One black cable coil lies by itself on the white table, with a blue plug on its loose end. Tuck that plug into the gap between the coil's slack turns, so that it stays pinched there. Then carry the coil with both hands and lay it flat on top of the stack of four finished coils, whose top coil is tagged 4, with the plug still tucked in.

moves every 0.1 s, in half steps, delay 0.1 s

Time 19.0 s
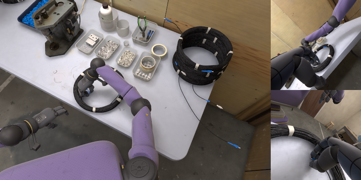C564 R437731360500600500413500450007t516525606i526548606m507548606e507695325 L418700314520595524440531426055t517495606i526425607m507425607e324675264

Rt500504499i500499499m500500499
Rt501506498i500499498
R501502497
R501490497497502503500t500508498i500496499m500498500e504496505
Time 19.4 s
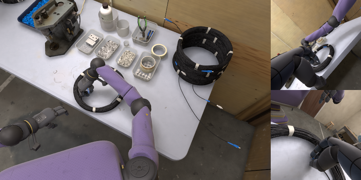C564 R437731360500600500413500450004t517527606i526547606m507547606e507695325 L418700314520595524440531426055t517495606i526425607m507425607e324675264

R501474497497506508500m500497500e510492504 Le498494501
R499464498497508510500i500495499
R495466498496508512500t499505499m500497499
R490478502493512516500t500502500
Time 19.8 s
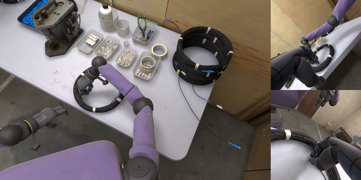C564 R437726360495600498411495454000t517533604i526544606m507544606e510694325 L418700314520595524440531426055t517495606i526425607m507425607e323674264

R486482503491516521500
R483484505490520523500
R480486504491520525500t500502499
R478490505493520525500
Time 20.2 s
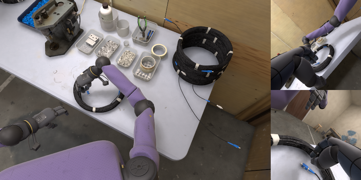C564 R433723361479598494408478466000t517533605i526544606m507544606e511697324 L418700314520595524440531426055t517495606i526425607m507425607e323674264

R484494502495512515500
Rt500501500
Rt501500500i500499500
Rt500501500i500498499
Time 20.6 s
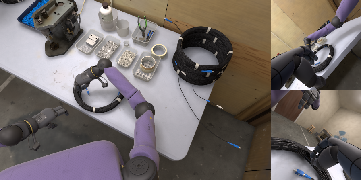C564 R430722362470595493409469474000t517533604i526544606m507544606e512700322 L418700314520595524440531426055t517495606i526425607m507425607e323674264

hold
hold
hold
hold
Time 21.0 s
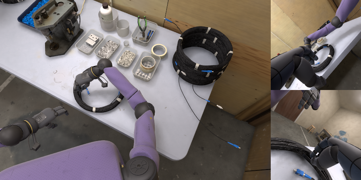C564 R430722362470595493409469474000t517533605i526544605m507544605e512700322 L418700314520595524440531426055t517495606i526425607m507425607e323674264

hold
hold
R503496497502496495500
R509496496504492490500t500499500i500502500m500503501
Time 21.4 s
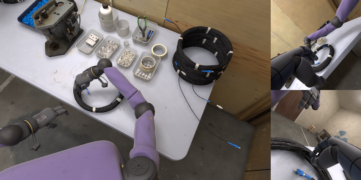C564 R430722362470595493409469473000t517533605i526544605m507544605e512700322 L418700314520595524440531426055t517495606i526425607m507425607e323674264

R514498497508486482500t500494501i500509501m500509501
R518498497510482477500t500491501i500512501m500512501
R519498494511480474500t500492501
R519502494508480473500
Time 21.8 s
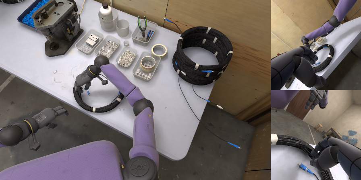C564 R433722362485599496409485462010t517527605i526553607m507553607e510696324 L418700314520595524440531426055t517495606i526425607m507425607e323674264

R516510496508484477500i500502500m500502500
R511520496507488484500
R507528495
R503530497
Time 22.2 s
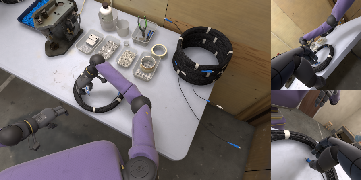C564 R437726361500600500413500451017t517524606i526556607m507556607e508692326 L418700314520595524440531426055t517495606i526425607m507425607e323674264

R501528497
R501520497
R501510497
hold
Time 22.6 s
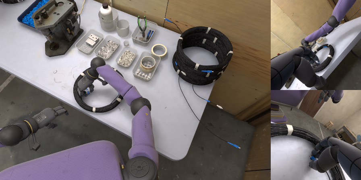C564 R437731361500600500413500451017t517524606i526556607m507556607e507695325 L418700314520595524440531426055t517495606i526425607m507425607e323674264

hold
Rt500506500i500495500m500495500
hold
Rt500506500i500495500m500495500
Rt500507499i500495500m500495500
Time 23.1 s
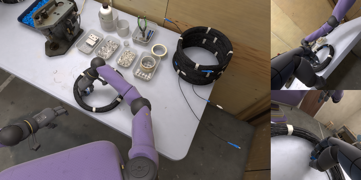C564 R437731361500600500413500451011t517526606i526552607m507552607e507695325 L418700314520595524440531426055t517495606i526425607m507425607e323674264

Rt500508499i500495500m500495500
Rt500508499i500495500m500495500
Rt500504499i500499500m500499500
Rt500508498i500497498m500499499
hold
Rt500510498i500495498m500497499
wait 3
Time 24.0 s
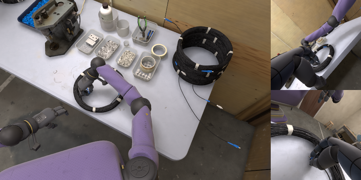C564 R437731361500600500413500451005t517528607i526548607m507548607e507695325 L418700314520595524440531426055t517495606i526425607m507425607e323674264

R501490497499502503500
R501476497497506508500
R497466499496508510500
R496468500496508512500
R489474500495512515500
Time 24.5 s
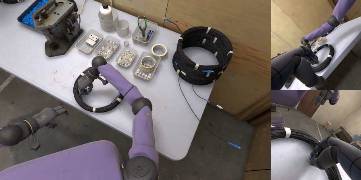C564 R437727361496600498411496455004t517529607i526548607m507548607e509695325 L418700314520595524440531426055t517495606i526425607m507425607e323674264

R487480501493516520500
R484484502491518525500
R480486504491520525500
R477492503491518525500
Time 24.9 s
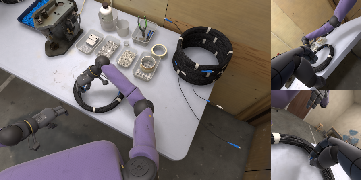C564 R433723362481598495408481465004t517529607i526548607m507548607e511697324 L418700314520595524440531426055t517495606i526425607m507425607e323674264

R475496503493518525500
R475500503493516520500
R477502501494512517500
R485506500496508512500
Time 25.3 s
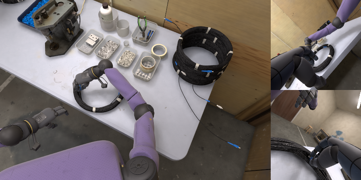C564 R428722363464593493409463479004t517529607i526548607m507548607e511703321 L418700314520595524440531426055t517495606i526425607m507425607e323674264

R493508499498504505500t500505498i500496498m500498499
Rt500503499i500497499
hold
Rm500499500
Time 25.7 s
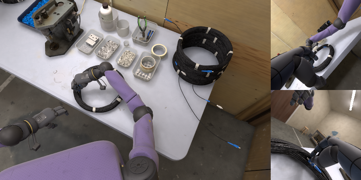C564 R425723363458591492411458483000t517537605i526545606m507545606e510705319 L418700314520595524440531427055t517495606i526425607m507425607e323674264

hold
hold
hold
hold
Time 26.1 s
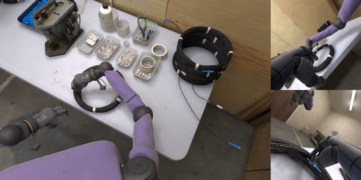C564 R425723363458591492411457483000t517537605i526545606m507545606e510705319 L418700314520595524440531426055t517495606i526425607m507425607e323674264

hold
R501492497t500501500i500498499
R502486499500502500500t500496500i500503500m500504500
R509488507500508500500t500490500i500509500m500509500e510492504
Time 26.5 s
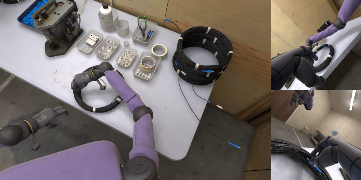C564 R425723363458591492411458483000t517536605i526545606m507545606e510705319 L418700314520595524440531426055t517495606i526425607m507425607e323674264

R519494514500514500500t500487500i500512500m500512500
R524502516500516500500
R521508515500516500500
R512508508502510499500
